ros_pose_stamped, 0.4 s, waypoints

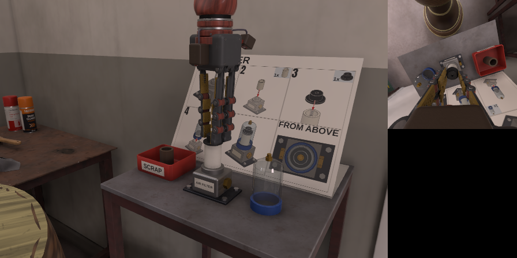R 505 121 135, 0 0 -100, -4 100 0, 33. Camera 154 -320 305, 54 79 -29, 82 -57 0
pose: {position: {x: 0.5049, y: 0.1206, z: 0.1346}, orientation: {x: -0.022, y: 1.000, z: 0.001, w: 0.001}}
gripper: {position: 0.0328}

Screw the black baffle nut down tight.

pose: {position: {x: 0.5051, y: 0.1212, z: 0.1348}, orientation: {x: -0.021, y: 1.000, z: 0.001, w: 0.000}}
gripper: {position: 0.0158}
